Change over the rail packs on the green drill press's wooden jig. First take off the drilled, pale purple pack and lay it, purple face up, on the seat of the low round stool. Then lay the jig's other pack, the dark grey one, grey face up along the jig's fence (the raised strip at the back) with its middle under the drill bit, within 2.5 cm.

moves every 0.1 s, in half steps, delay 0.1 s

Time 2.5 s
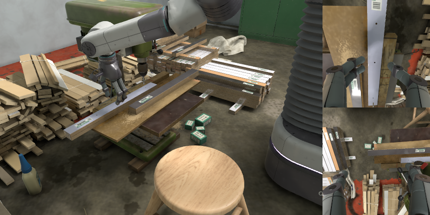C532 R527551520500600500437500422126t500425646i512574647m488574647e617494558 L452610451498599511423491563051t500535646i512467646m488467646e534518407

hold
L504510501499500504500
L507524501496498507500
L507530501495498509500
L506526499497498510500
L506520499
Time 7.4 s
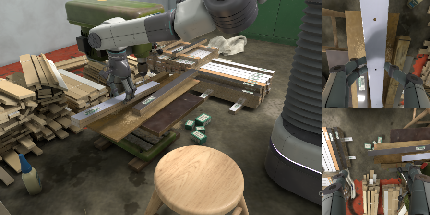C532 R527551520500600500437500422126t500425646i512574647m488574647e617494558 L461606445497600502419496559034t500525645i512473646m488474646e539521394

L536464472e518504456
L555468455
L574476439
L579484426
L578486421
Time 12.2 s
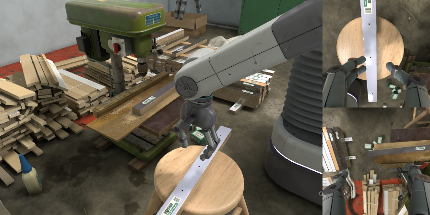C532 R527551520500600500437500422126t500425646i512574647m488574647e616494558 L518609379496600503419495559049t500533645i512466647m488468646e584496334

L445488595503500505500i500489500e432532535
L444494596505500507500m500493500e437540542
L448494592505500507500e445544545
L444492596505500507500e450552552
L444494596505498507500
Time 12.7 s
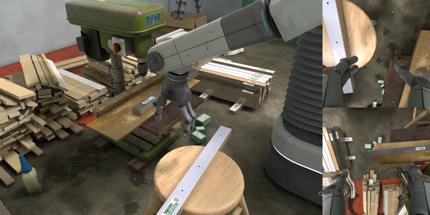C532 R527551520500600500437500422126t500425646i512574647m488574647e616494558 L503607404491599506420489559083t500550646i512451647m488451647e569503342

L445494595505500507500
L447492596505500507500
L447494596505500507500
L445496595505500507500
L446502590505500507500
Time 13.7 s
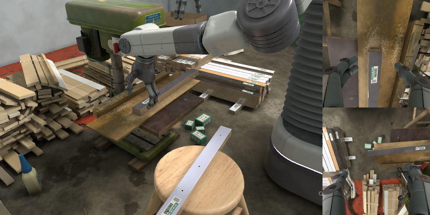C532 R527551520500600500437500422126t500425646i512574647m488574647e616494558 L477610447482598513421478557083t500551646i512451647m488450647e553527376

hold
hold
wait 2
L501498498
hold
hold
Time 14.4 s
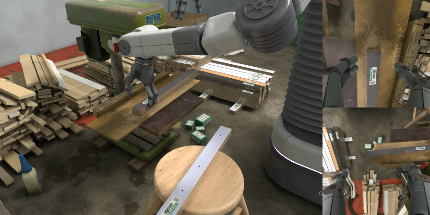C532 R527551520500600500437500422126t500425646i512574647m488574647e616494558 L476611447482597513421478557083t500551646i512451647m488450647e553527377

hold
L506512502t500493500i500505500m500505500
L509530505t500488500i500511500m500511500
L509540505t500488500i500511500m500512500
L503534503i500512500m500512500
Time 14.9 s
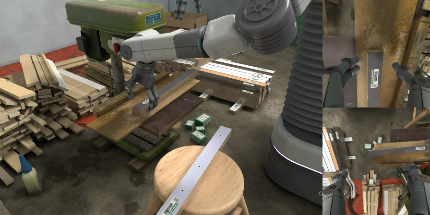C532 R527551520500600500437500422126t500425646i512574647m488574647e616494558 L477616448482598513421478557069t500543646i512457647m488457647e554529378

L502518501t500495500i500512500m500512500
Lt500492500i500512500m500512500
L503496500t500488500i500512500m500512500
Lt500488500i500513500m500512500
Lt500487500i500506500m500507500
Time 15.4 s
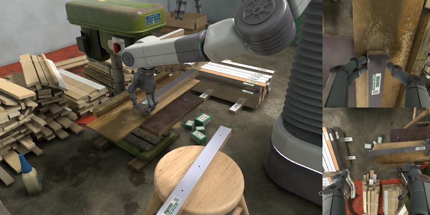C532 R527551520500600500437500422126t500425646i512574647m488574647e616494558 L477620448482598513421478557040t500531646i512473647m488473647e554530380

Lt500495498i500503499m500503499
Lt500486495i500509497m500509497
Lt500478491i500517494m500516494
Lt500476491i500519494m500518494
Lt500476491i500520493m500519494
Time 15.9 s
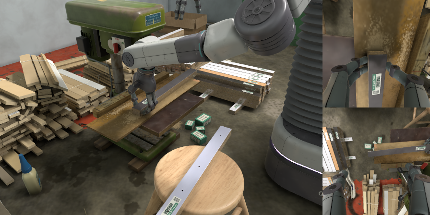C532 R527551520500600500437500422126t500425646i512574647m488574647e616494558 L477620448482598513421478557036t500528645i512475647m488475647e554530380

hold
L500496500
L492494494
L481494485
L468492473
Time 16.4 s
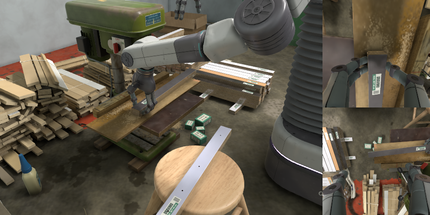C532 R527551520500600500437500422126t500425646i512574647m488574647e616494558 L476620447482598513421478557035t500527645i512475647m488475647e554530380

L457492470
L450490469499498502500
L447488477
L446488487500498500500
L446488497
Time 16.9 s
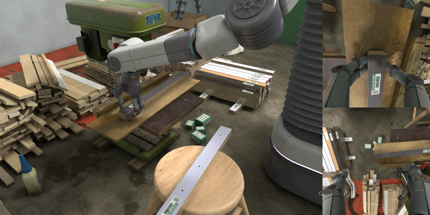C532 R527551520500600500437500422126t500425646i512574647m488574647e616494558 L464619440482598512420478557035t500527645i512475647m488475647e549528383

L448488509498498499500
L455488517
L464488522498502499500
L469490519498504499500
L476492514
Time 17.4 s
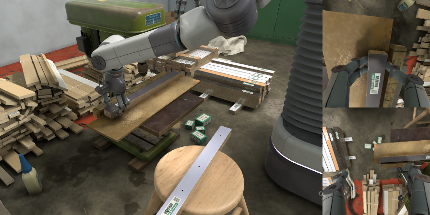C532 R527551520500600500437500422126t500425646i512574647m488574647e616494558 L451618444484598511421481558035t500527645i512476646m488475647e541524397

L484494510499502502500
L492494506
hold
L500492503502500501500
hold
hold
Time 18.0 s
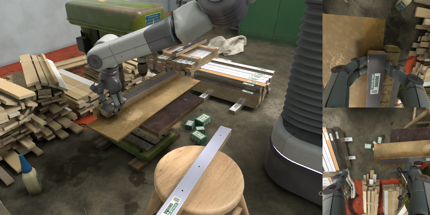C532 R527551520500600500437500422126t500425646i512574647m488574647e616494558 L448618445485598511422482559035t500526645i512475646m488474647e537522404

L502490501t500484495i500515496m500516495
L503486500t500494499i500505499m500505499
L506476499t500501500i500499500m500499500
L509464495t500501500i500499500m500499500
L518446484t500501500i500498500m500498500
L530436467t500503500i500496500m500496500e522506433
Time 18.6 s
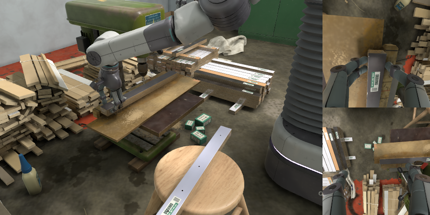C532 R527551520500600500437500422126t500425646i512574647m488574647e616494558 L449614445485598511422481559037t500528645i512474647m488473647e538522400

L544438450t500509500i500490500m500491500e530504416
L556446435t500515500i500486500m500486500e536494406
L561452426t500518500i500483500m500483500e539482402
L561456426t500516500i500484500m500484500
L559462429t500510500
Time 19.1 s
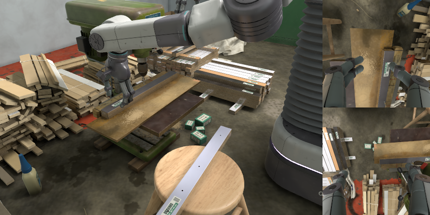C532 R527551520500600500437500422126t500425646i512574647m488574647e616494558 L460600431484598511422480559063t500541646i512461647m488460647e547520374

L552466437
L541472451
L528480469
L516488484
hold
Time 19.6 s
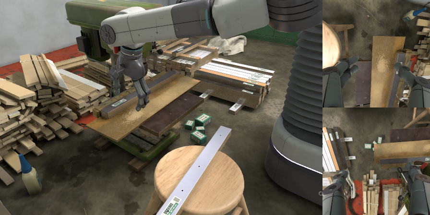C532 R527551520500600500437500422126t500425646i512574647m488574647e617494558 L472593417484598511422481559084t500551646i512450647m488450647e555510356

hold
hold
hold
hold
hold
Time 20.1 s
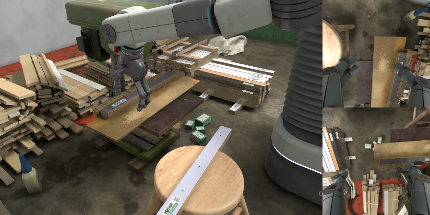C532 R527551520500600500437500422126t500425646i512574647m488574647e616494558 L472593416485598511422481559084t500551646i512450647m488450647e555510355

hold
hold
hold
hold
hold
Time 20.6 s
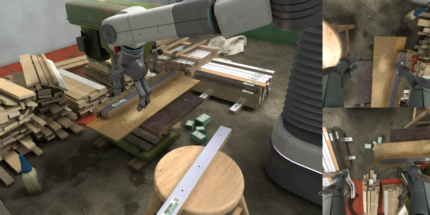C532 R527551520500600500437500422126t500425646i512574647m488574647e616494558 L472593416485598511422481559084t500551646i512450647m488450647e555510355

done
